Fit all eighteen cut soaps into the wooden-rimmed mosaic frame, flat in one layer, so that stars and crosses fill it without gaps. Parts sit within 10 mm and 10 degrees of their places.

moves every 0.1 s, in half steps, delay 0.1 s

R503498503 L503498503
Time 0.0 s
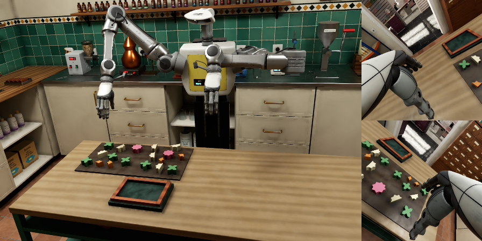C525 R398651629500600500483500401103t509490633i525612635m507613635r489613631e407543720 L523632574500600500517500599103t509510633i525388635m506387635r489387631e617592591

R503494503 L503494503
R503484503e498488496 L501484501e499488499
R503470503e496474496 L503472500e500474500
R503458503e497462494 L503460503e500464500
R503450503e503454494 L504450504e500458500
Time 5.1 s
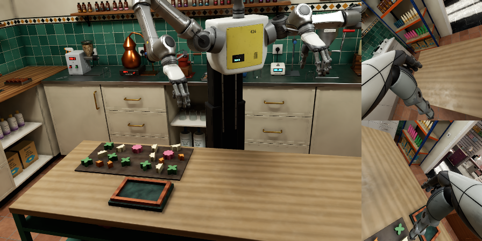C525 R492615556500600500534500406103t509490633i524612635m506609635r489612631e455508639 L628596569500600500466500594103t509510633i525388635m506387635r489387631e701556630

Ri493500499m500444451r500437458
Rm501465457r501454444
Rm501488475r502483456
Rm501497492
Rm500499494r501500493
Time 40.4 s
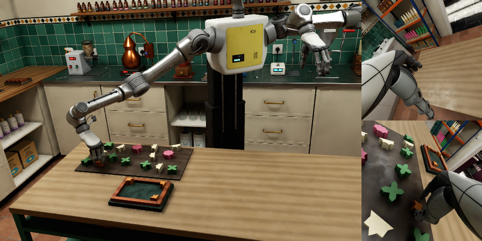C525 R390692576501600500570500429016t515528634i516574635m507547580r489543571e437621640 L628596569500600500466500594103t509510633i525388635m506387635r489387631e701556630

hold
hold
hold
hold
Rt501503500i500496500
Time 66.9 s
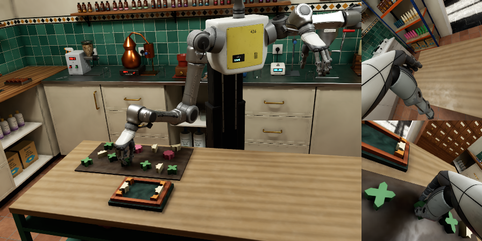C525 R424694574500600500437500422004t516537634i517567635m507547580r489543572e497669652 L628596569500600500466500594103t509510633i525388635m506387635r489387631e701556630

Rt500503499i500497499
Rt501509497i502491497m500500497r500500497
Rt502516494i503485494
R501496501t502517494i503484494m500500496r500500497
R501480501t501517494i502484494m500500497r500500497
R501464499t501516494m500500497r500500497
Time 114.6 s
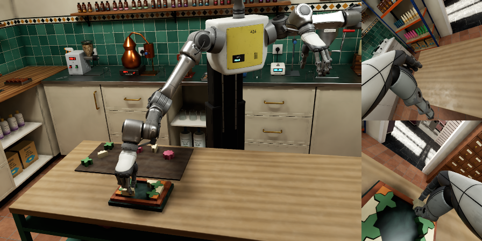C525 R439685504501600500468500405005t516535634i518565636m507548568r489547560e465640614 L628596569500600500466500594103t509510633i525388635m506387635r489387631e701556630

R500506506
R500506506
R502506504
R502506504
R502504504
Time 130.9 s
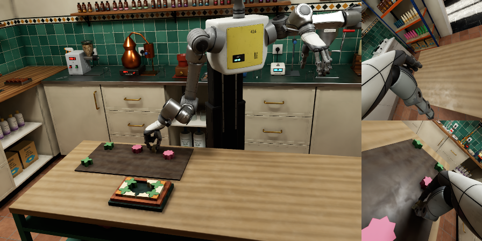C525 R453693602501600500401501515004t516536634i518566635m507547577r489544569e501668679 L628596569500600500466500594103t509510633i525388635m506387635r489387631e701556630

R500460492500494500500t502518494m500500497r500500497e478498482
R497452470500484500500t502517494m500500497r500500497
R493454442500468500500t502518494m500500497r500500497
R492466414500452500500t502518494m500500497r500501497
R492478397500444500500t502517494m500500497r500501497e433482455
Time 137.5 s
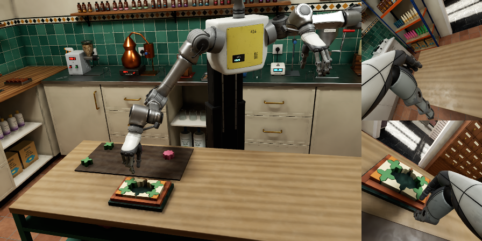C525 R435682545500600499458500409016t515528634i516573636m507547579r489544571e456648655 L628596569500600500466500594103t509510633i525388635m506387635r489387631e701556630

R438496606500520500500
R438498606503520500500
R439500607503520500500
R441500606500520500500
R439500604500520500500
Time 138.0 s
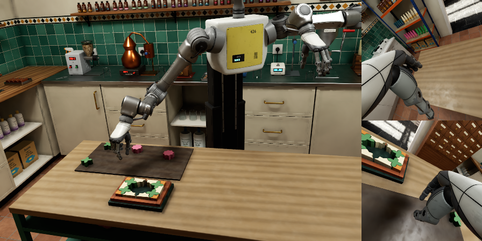C525 R418682574501600499441500419016t515528634i516573636m507547580r489544571e457647679 L628596569500600500466500594103t509510633i525388635m506387635r489387631e701556630

R438498606501520501500
R439498607501520501500
R439500607501520501500
R439502604500520500500
R443506600500518500500
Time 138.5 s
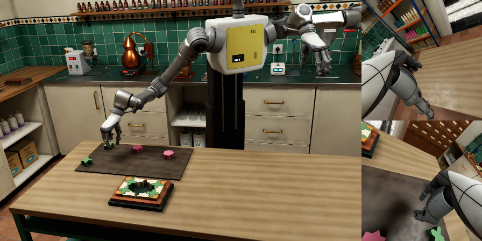C525 R401682603500600499427500432016t515528634i516573636m507547580r489544571e460643698 L628596569500600500466500594103t509510633i525388635m506387635r489387631e701556630

R446510594501516501500
R454512580501514501500
R464516562500512500500
R478516542500508500500
R488514527501506501500
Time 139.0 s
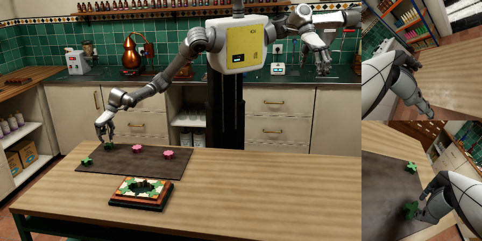C525 R389686622501600499419500441016t515528634i516573636m507547580r489544571e463640707 L628596569500600500466500594103t509510633i525388635m506387635r489387631e701556630

R495506514
hold
hold
hold
R501508501t500502500i500498500
R501518501t500504499i500495499r500500499
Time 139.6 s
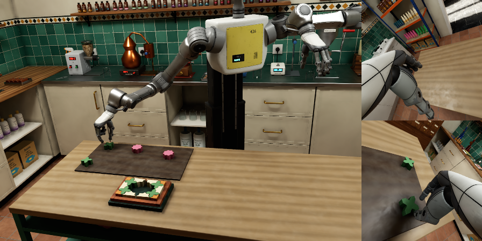C525 R388688624500600500418500442016t515528634i516573636m507547580r489544571e464641707 L628596569500600500466500594103t509510633i525388635m506387635r489387631e701556630

R501526501t500500501i500499500r500499500
R501528501t500502500i500497499r500499500
R501518501t500500501i500501500r500500501
hold
R503498503
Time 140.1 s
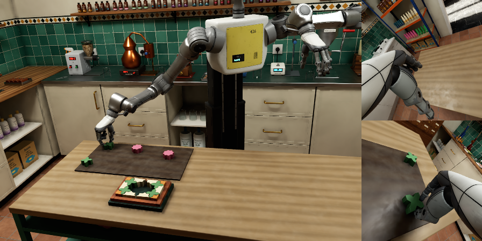C525 R389694623500600500418500442012t515530634i517570635m507547580r489543572e465643706 L628596569500600500466500594103t509510633i525388635m506387635r489387631e701556630

hold
Rt501503500r500500499
Rt501506500i500497501
Rt501506500
Rt501506500i500495500
Rt501505500i500493500
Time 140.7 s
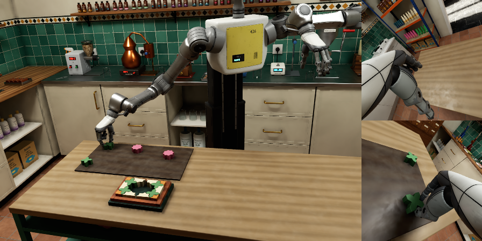C525 R389694623500600500418500442006t516535635i517569636m507547580r489543571e466643706 L628596569500600500466500594103t509510633i525388635m506387635r489387631e701556630

Rt501505500i501493500
Rt500504499i500496499
Rt501511496i502490496m500500498r500500498
Rt502517493i503484493m500500496r500500497
Rt502519493i503482493r500500497
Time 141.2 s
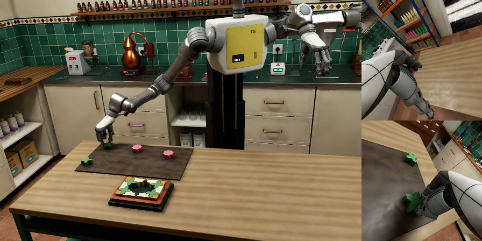C525 R389694623500600500418500442002t516538635i517565636m507547579r489543570e466643706 L628596569500600500466500594103t509510633i525388635m506387635r489387631e701556630

R500494503t502518493i503482493m500500497r500500497
R500478503t502518494m500500497r500500497
R504460498500502500500t502518494m500500497r500500497
R516452477500506500500t502518494m500500497r500500497
R528450449500512500500t502518494m500500497r500501497
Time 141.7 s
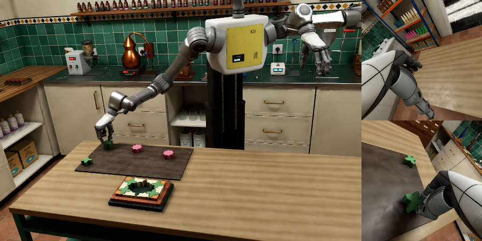C525 R389688623500600500418500443001t517539634i517565635m507547574r489543565e464642706 L628596569500600500466500594103t509510633i525388635m506387635r489387631e701556630

R543462418500520500500t502518494m500500497r500501497
R558478393500528500500t502518494m500500497
R565488383501530499500t502518494m500500497r500501498e504546384
R565492380501530499500t502518494m500501497e506540375
R565494383500530500500t502518494r500501499e516536368
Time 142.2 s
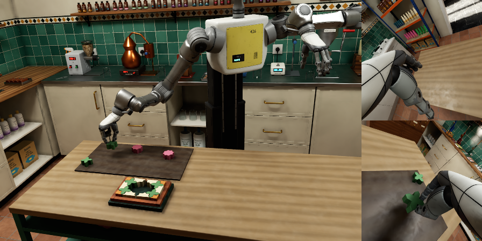C525 R403681596501600500407500463001t517539634i518565635m507547569r489545561e465653680 L628596569500600500466500594103t509510633i525388635m506387635r489387631e701556630

R565496383500528500500t502518494m500501499r500502499e523530363
R566496381501528501500t502518494e527520359
R566498381501530501500t502518494e533510359
R565496383500530500500t502518494
R565496383500528500500t502518494
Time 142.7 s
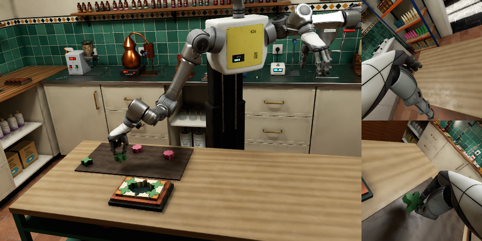C525 R421681563500600500400500491001t517539634i518565635m507548568r489547560e474658642 L628596569500600500466500594103t509510633i525388635m506387635r489387631e701556630

R565496383500528500500t502518494
R565496386500528500500t502518494
R562498391500528500500t502518494e549458374
R557500397499526501500t502518494e546450385
R548502413499522501500t502518494
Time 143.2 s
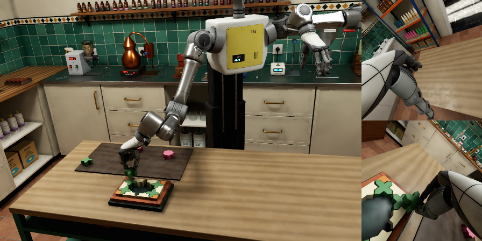C525 R438682531501600501402500519001t517539634i518565635m507548568r489547560e488649607 L628596569500600500466500594103t509510633i525388635m506387635r489387631e701556630

R540502433499516501500t502518494
R528504455499510499500t502518494
R517504472499508499500t502518494
R509502490t502518494
Rt502518494
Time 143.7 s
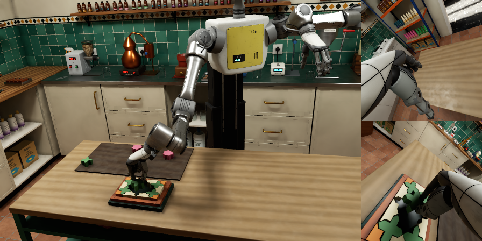C525 R446684516500600501405500531001t517539634i518565635m507548568r489547560e494640593 L628596569500600500466500594103t509510633i525388635m506387635r489387631e701556630

Rt502518494
R501496501t502518494
hold
hold
R504500504
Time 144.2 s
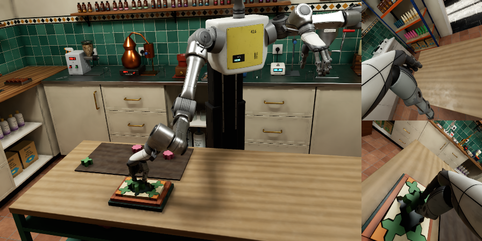C525 R446684516501600500405500531001t517539634i518565635m507548568r489547560e495640593 L628596569500600500466500594103t509510633i525388635m506387635r489387631e701556630

R507504507
R506510505
R503514503
R501514501
R500516503
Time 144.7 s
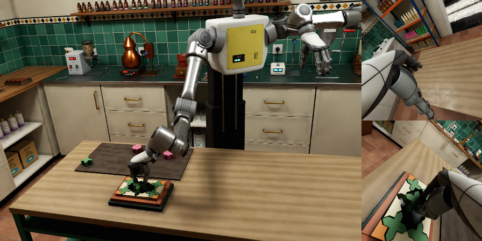C525 R447687516501600500405500531001t517539634i518565635m507548568r489547560e495641594 L628596569500600500466500594103t509510633i525388635m506387635r489387631e701556630

R502516504
R503514503
R500510500
R498504496
R498500493
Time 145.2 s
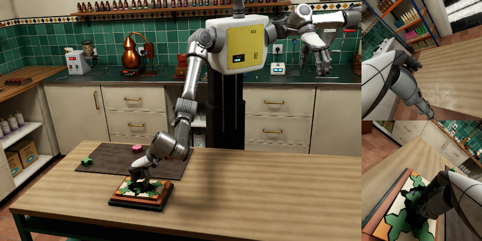C525 R447691516501600500405500531001t517539634i518565635m507548568r489547560e496640593 L628596569500600500466500594103t509510633i525388635m506387635r489387631e701556630

R500498494
R500498494
R500498494
R500498494
R498498496
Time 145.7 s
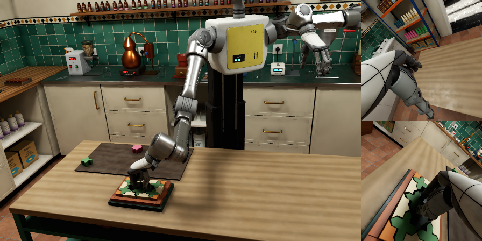C525 R446692513501600500405500531001t517539634i518565635m507548568r489547560e496638590 L628596569500600500466500594103t509510633i525388635m506387635r489387631e701556630

R500498497
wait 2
Rt502514496i501487496
Rt501505499i501495499
Rt500499500i500501500
hold
Rt500499500
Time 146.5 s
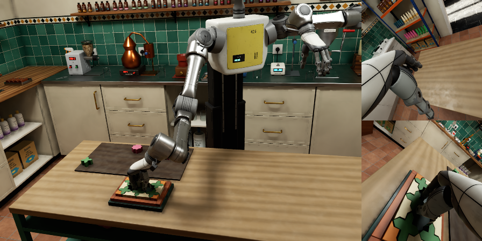C525 R446692512500600500405500531004t516537635i517567636m507548568r489547560e496637589 L628596569500600500466500594103t509510633i525388635m506387635r489387631e701556630

R500498503t500499500i500501500
Rt500497500i500503500
R502494504t499492499i500506499m500499503r500498503
R502480504t499492499m500500505r500497507
R496464507t499495500i499502500m499500507r500497507
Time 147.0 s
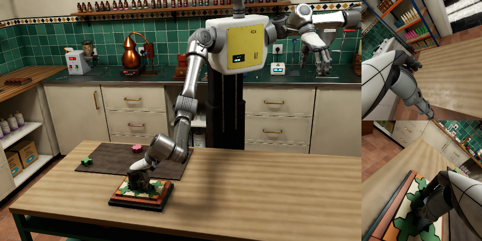C525 R446690512501600500405500531013t515531634i517572635m507548570r489545563e496637590 L628596569500600500466500594103t509510633i525388635m506387635r489387631e701556630

R477460525500496500500t500499500m499500507r500498507
R454464547500494500500m500500504
R430472566500492500500m500500502r500500503
R415482577500490500500m500500502
R410490583500490500500r500500501
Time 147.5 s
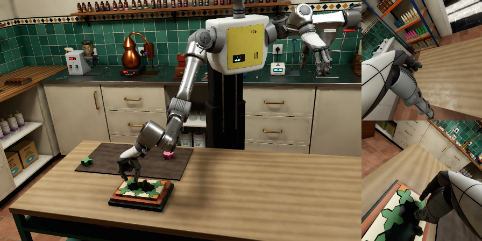C525 R431682525501600500403501525014t515530634i516572635m507548577r489543570e485644602 L628596569500600500466500594103t509510633i525388635m506387635r489387631e701556630

R410494583500490500500m500500502r500500501e436518572
R410496583500488500500m500500502
R411498584500488500500m500500502
R410498586501490501500
R410498586501490501500
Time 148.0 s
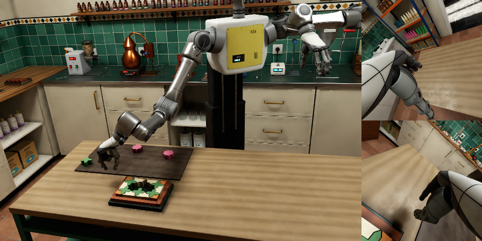C525 R406682548501600500401501514014t515530634i516572635m507547580r489543571e469648623 L628596569500600500466500594103t509510633i525388635m506387635r489387631e701556630

R410498583499490501500
R411498581499490501500
R415504580500490500500e456488563
R419508575500490500500e460484558
R433512564499492501500
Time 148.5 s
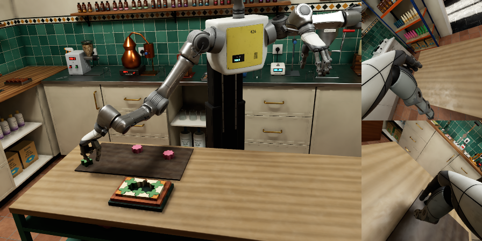C525 R381684570501600500400501504014t515530634i516572635m507547580r489543571e457646641 L628596569500600500466500594103t509510633i525388635m506387635r489387631e701556630

R450514549499494501500
R466514534
R480512522500498503500
R493508510
hold
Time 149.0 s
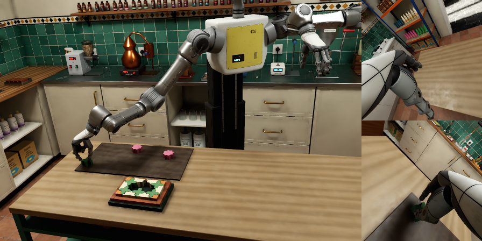C525 R372688577500600500400500501014t515530634i516572635m507547580r489543571e454645646 L628596569500600500466500594103t509510633i525388635m506387635r489387631e701556630

hold
hold
R502506504
R502516504
R502524504
R500526503
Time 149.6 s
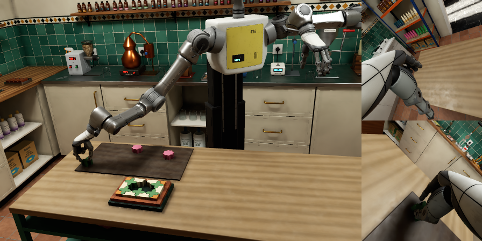C525 R372690578500600500400500501014t515530634i516572635m507547580r489543571e455645646 L628596569500600500466500594103t509510633i525388635m506387635r489387631e701556630

R501516501
hold
hold
hold
Rt500503500i500496500
Rt501504500i500495500
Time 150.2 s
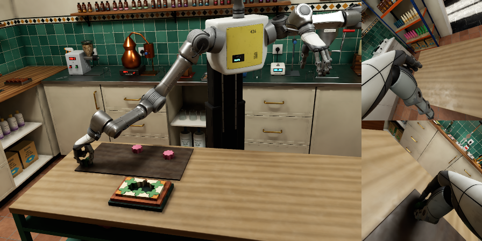C525 R372694578500600500400500501013t515530634i516572635m507547580r489543571e455646646 L628596569500600500466500594103t509510633i525388635m506387635r489387631e701556630

Ri500495500
Rt500504500i500495500
Ri500495500
Rt501503500i501494500
Rt500504500i500498500
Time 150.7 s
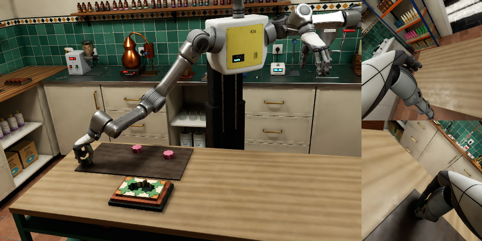C525 R372694578500600500400500501005t516535634i517565636m507547580r489543571e455646646 L628596569500600500466500594103t509510633i525388635m506387635r489387631e701556630

Rt500505499i501494498r500500499
Rt501512496i502487495m500500497r500500497
Rt501517494i503482493
R500488503t502517494m500500496r500500497
R500472503t502518494i503483493m500500497r500500497
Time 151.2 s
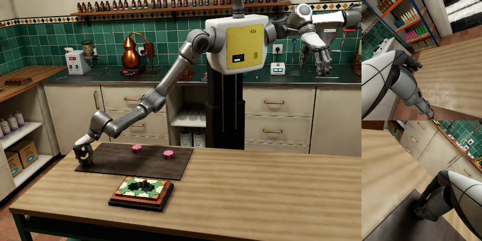C525 R372694578500600500400500501002t516536634i517563635m507547577r489543569e455646646 L628596569500600500466500594103t509510633i525388635m506387635r489387631e701556630

R511458494t501517494m500500497r500500497
R529450480500502500500t501517494m500500497r500500497
R552454461500506500500t502517494i503483494m500500497r500501497
R577468440501510499500t502517495m500500497r500501497e524508454
R593480428501512499500t502517495m500500497r500501497
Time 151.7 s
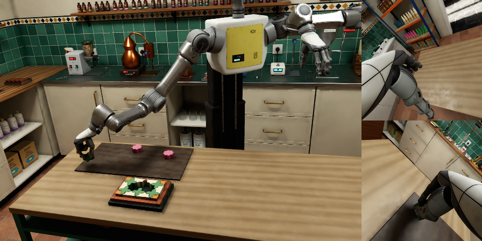C525 R380683571500600500400500504002t516536634i517563635m507548573r489544564e458647641 L628596569500600500466500594103t509510633i525388635m506387635r489387631e701556630

R596488425501512499500t502517494m500500497
R596494425501512499500t502517494m500500497r500501498
R596496425500510500500t502517494m500500497
R596496425500510500500t502517494m500501498r500501499
R596496425500512497500t502517494r499501499
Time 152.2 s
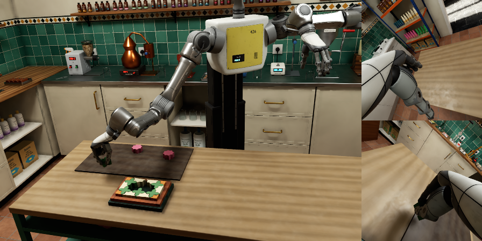C525 R406681550500600500401500515002t516536634i517563636m507548569r489545561e471650623 L628596569500600500466500594103t509510633i525388635m506387635r489387631e701556630

R596496425500512497500t502517494e551488427
R595498427500510500500t502517494
R593500428500510500500t502517494
R589500430500510500500t502517494
R580500440500510500500t502517494
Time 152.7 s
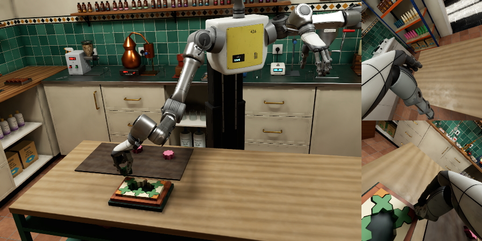C525 R432682529500600500403500525003t516537634i517563636m507549568r488546560e486646604 L628596569500600500466500594103t509510633i525388635m506387635r489387631e701556630

R566502452499508499500t502517494
R548504466499506499500t502517494
R532506478t502517494
R518502489t502517494
R508498497t502517494
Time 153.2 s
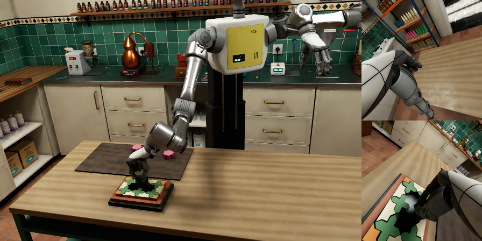C525 R446683518500600500405500531003t516537634i517563636m507549568r488546560e495642595 L628596569500600500466500594103t509510633i525388635m506387635r489387631e701556630

Rt502517494
Rt502517494
Rt502517494
R500498503500502500500t502517494
R499502504500504500500t502517494
R500504503t502517494
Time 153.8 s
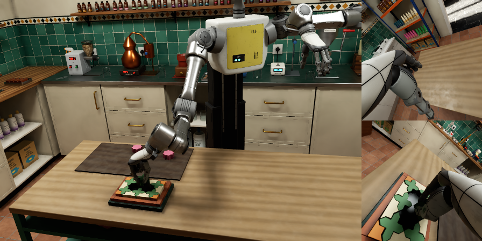C525 R447684518500600500405500532003t516537634i517563636m507549568r488546560e495641594 L628596569500600500466500594103t509510633i525388635m506387635r489387631e701556630

R500506503t502517494
R500506503t502517494
R502506504t502517494
R503506503t502517494
R501508501t502517494
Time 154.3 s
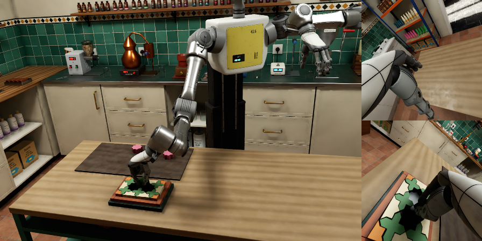C525 R446687518500600500405500533003t516537634i517563636m507549568r488546560e495642595 L628596569500600500466500594103t509510633i525388635m506387635r489387631e701556630

R501506501
R502506504
R502506504
R502506504
R502504504
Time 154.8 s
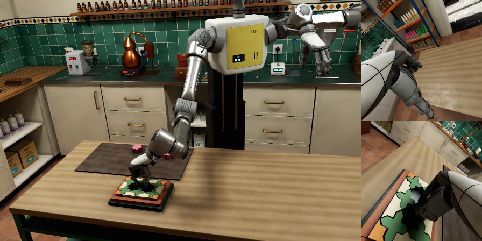C525 R446690518500600500405500533003t516537634i517563636m507549568r488546560e496642595 L628596569500600500466500594103t509510633i525388635m506387635r489387631e701556630

R502504504
R502504504
R502506504
R502504504
hold
